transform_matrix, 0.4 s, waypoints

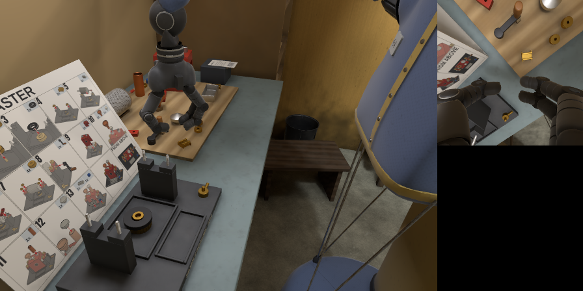R 636 33 908, 0 -1 -100, -77 -64 1, 32, tips 0 -28 159, 15 26 160, -15 27 160. Camera 420 673 1293, 13 -83 -55, -98 -18 3
matrix: 0.639 -0.769 -0.005 0.636 -0.769 -0.639 -0.007 0.033 0.002 0.008 -1.000 0.908; gripper: 0.032; thumb: 0.000 -0.028 0.159; index: 0.015 0.026 0.160; middle: -0.015 0.027 0.160

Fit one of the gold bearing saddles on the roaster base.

matrix: 0.796 -0.605 -0.006 0.633 -0.605 -0.796 -0.007 -0.040 0.000 0.009 -1.000 0.853; gripper: 0.031; index: 0.015 0.027 0.160
